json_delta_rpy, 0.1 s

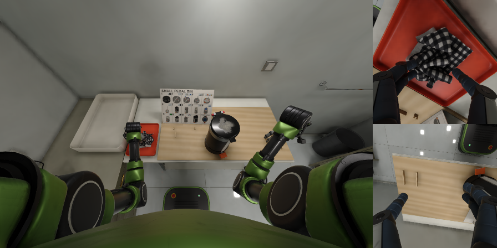R 402 -499 1156, 6 -7 -100, -20 98 -8, 109, tips 0 -64 146, 12 62 147, -12 63 147. L 517 345 918, 0 0 -100, 82 57 0, 70, tips 0 44 146, 12 -43 147, -12 -43 147. Base. Head 0 58. Camera 102 0 1762, 53 0 -85, 0 -100 0

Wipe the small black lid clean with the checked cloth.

{"left": {"position": {"x": -0.6, "y": 0.2, "z": -5.6}, "rotation": {"roll": 0.0, "pitch": 0.3, "yaw": 0.2}}}
